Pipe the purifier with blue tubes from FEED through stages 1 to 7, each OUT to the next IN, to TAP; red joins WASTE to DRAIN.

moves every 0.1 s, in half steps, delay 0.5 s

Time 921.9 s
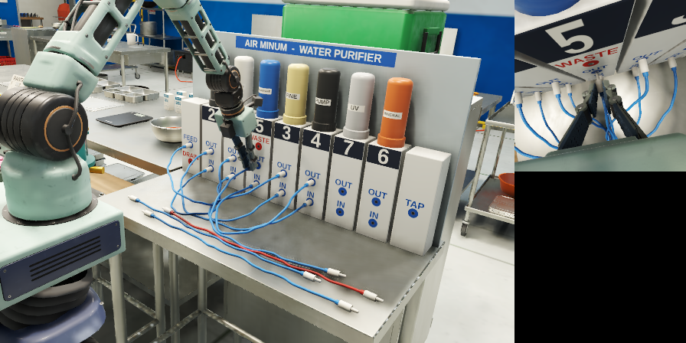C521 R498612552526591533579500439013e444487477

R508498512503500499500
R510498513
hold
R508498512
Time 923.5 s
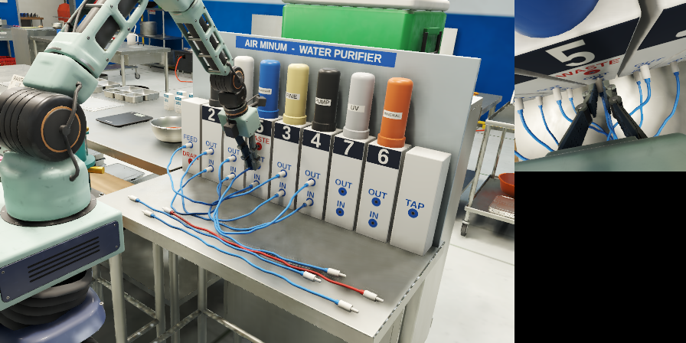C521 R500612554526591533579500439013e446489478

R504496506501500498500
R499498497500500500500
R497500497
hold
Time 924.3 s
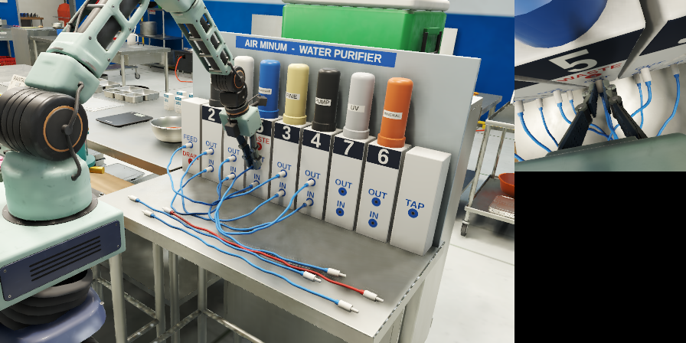C521 R501612555526591533579500439013e446489478

R497496497
R496474494
R492454486500500500496
R492446471500504500500
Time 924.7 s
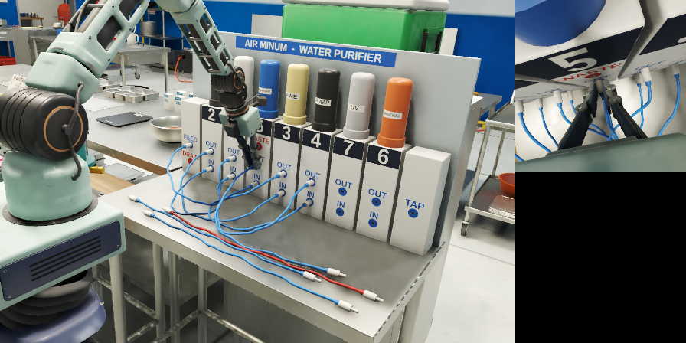C521 R501613555526590534579500439013e446489478

R493452457498510499500
R502468439500520500500
R511484421500530500500
R520496409499536502500
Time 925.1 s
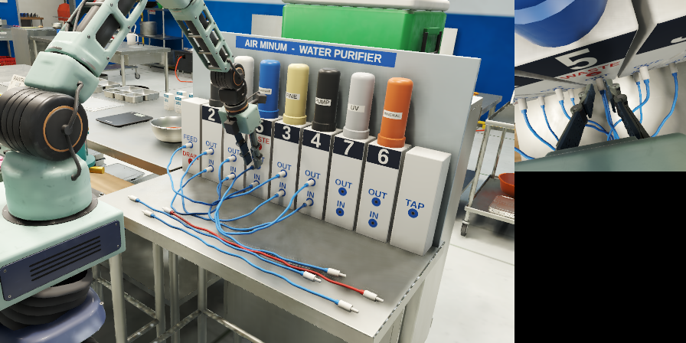C521 R500609554526591534579500439027e446487477

R527500408499538502500
R537506409498538499500
R542512413498538499500
R545514417498538499500
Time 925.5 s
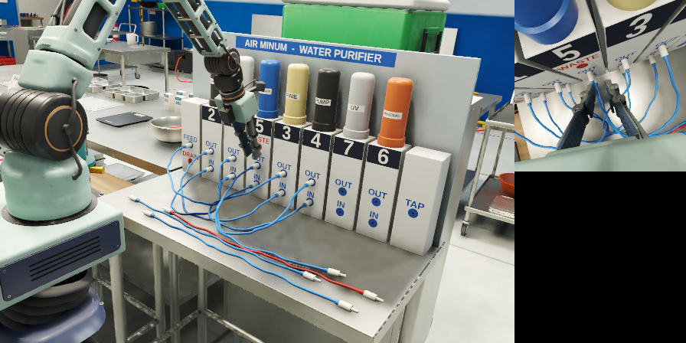C521 R500600543530590531572500431023e440479470

R550516416500538500500
R552516417500538500500
R552516417498538499500
R551516419498538499500
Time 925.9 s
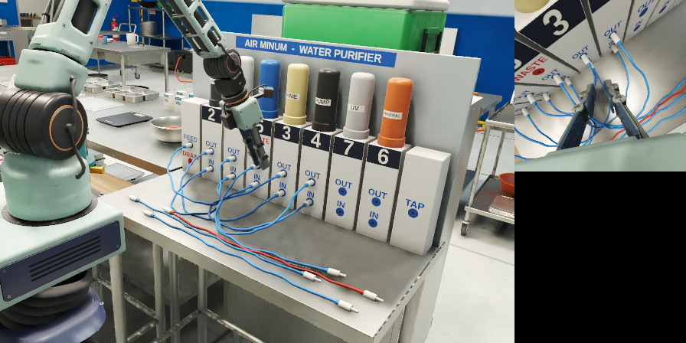C521 R505600526536591523553500415023e434475466

R551514419498538499500
R552514415500538500500
R552516415500536500500
R552516417500536500500
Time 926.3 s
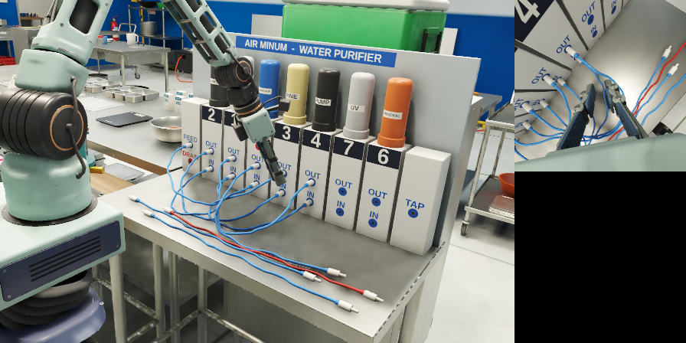C521 R517604505541591511524501403023e435476467

R551518419498538499500
R547530424498538499500
R542542431500538500500
R536554441500536500500
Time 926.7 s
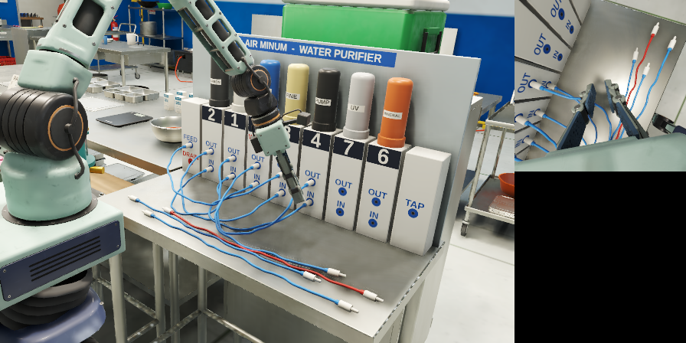C521 R527607490542591500499500400023e440480470

R528562449500532500500
R517558468498520499500
R508548484
R501526496501500498500
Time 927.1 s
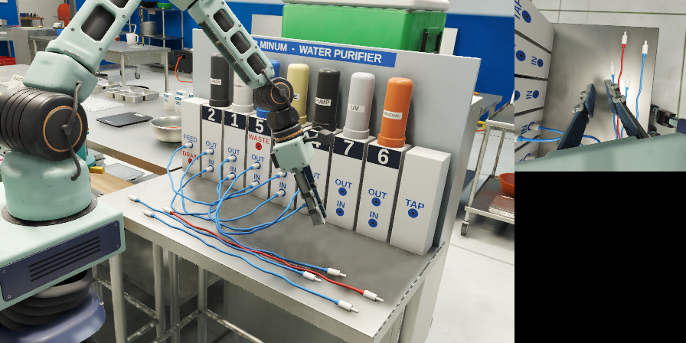C521 R539613470540591486468500405023e448485473

R500510500
hold
hold
R502516501500498500500
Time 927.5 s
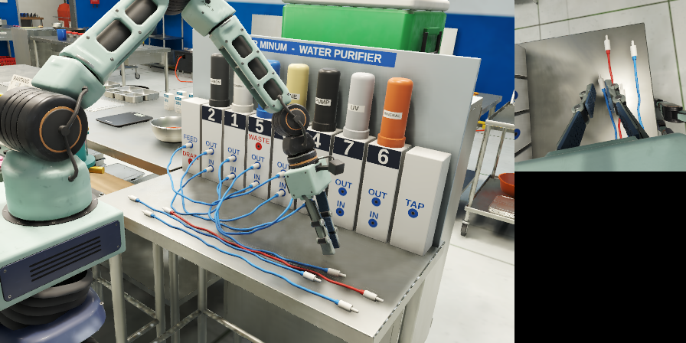C521 R544625461536591479450499413023e458496478

R504532500498494499500
R504538500498494499500
R504532500501496498500
R503526497501498498500
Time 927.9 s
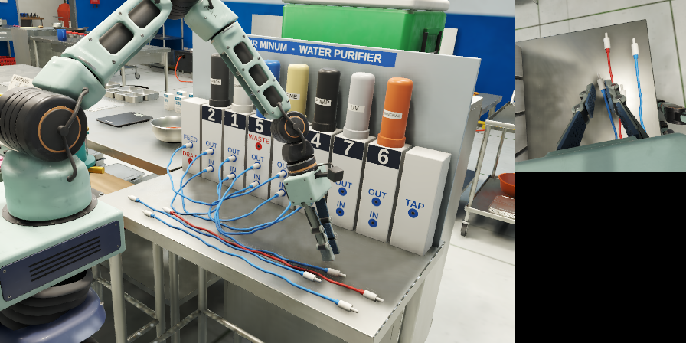C521 R544627461537591479451500413023e460498479

R503520497
R502512501
hold
R502506501500500500477
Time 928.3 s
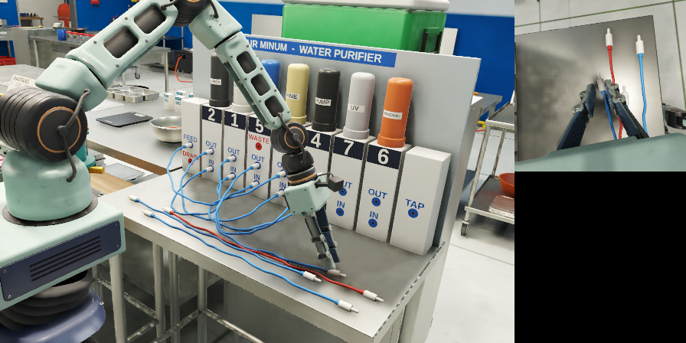C521 R545634461538590480453499412023e463502479

hold
hold
hold
hold
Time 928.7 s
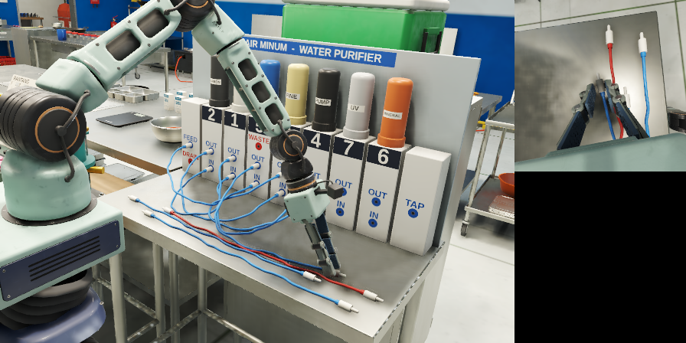C521 R545637460539590480454500411023e465504480

hold
hold
hold
R501484503500488500500
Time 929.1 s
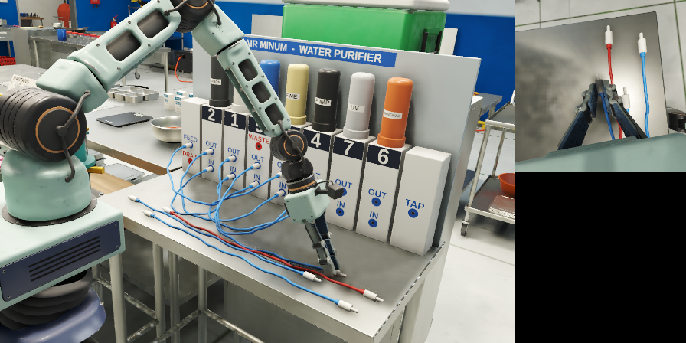C521 R545637460538590479454499411014e464505480

R501460503500476500500
R503438499502468501500
R504430501502464501500
R506426507499462502500
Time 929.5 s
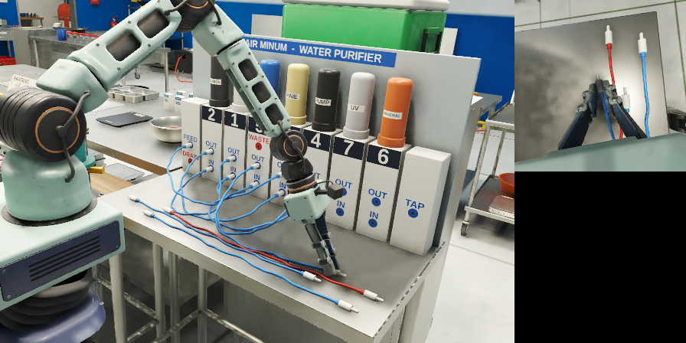C521 R545637460539590480454500411013e465504480

R508426512499462502500
R513428516499460502500
R515430517500460500500
R517436522500462500500
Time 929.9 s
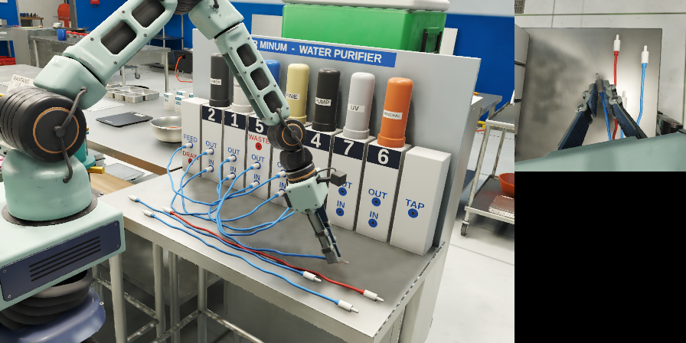C521 R546627461542590488471500404013e464496473

R521444528500462500500
R529458535500460500500
R533472541502460501500
R539486548501462503500
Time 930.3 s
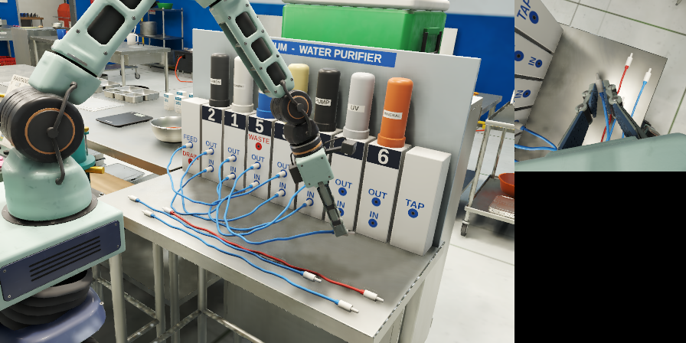C521 R548612463543590500500499400013e461483456

R544500553500462500500
R542516553500460500500
R536528546502460501500
R533542536502460501500
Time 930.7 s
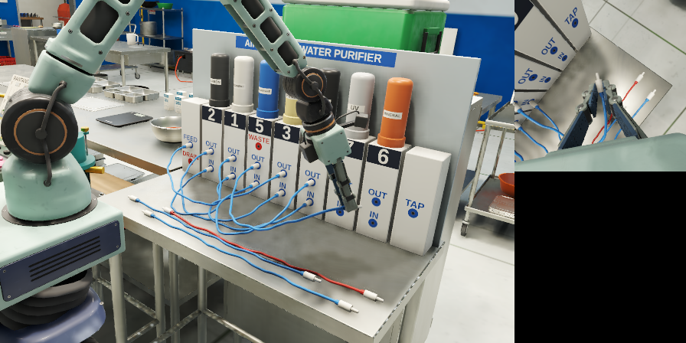C521 R553601470541590512529499404013e462478443

R527554530501462498500
R521560528501464498500
R518556524501470498500
R517552522502482501500
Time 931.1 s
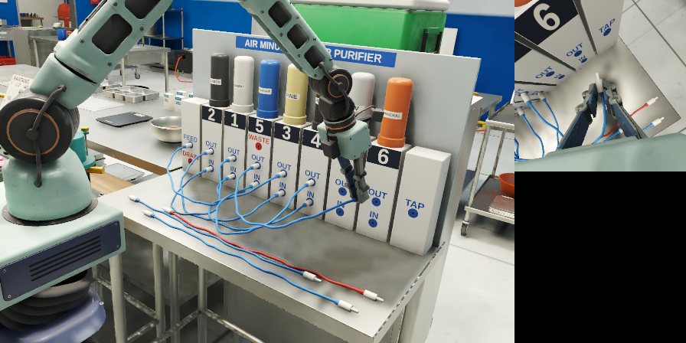C521 R562602481535591523555499417013e472483436

R515550521
R514546518
R514540518
R509524510
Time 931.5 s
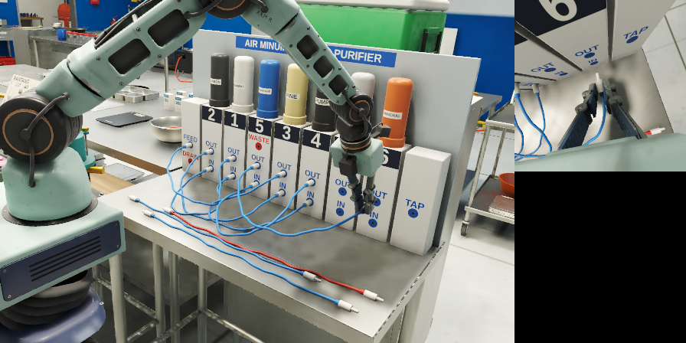C521 R567613488527591532576500435013e485496431

hold
hold
hold
R503504508
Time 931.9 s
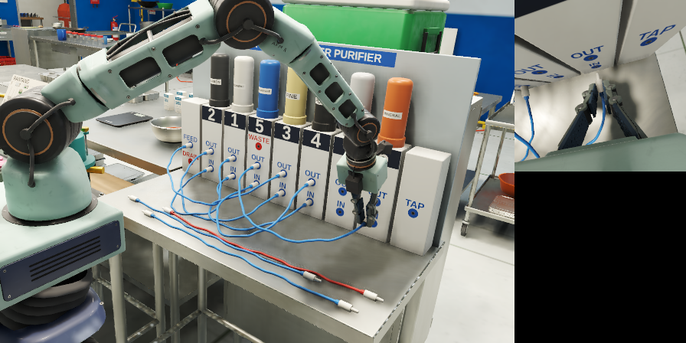C521 R571623492525591534579501439013e492506431

R508508514
R508510514
R506506507
R505504504
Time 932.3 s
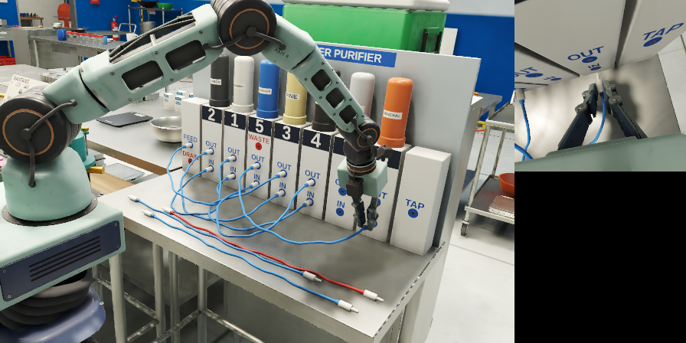C521 R572625493526591534579500439013e493509433

R504502506
R503502508
R504498506
R505498508501500498500
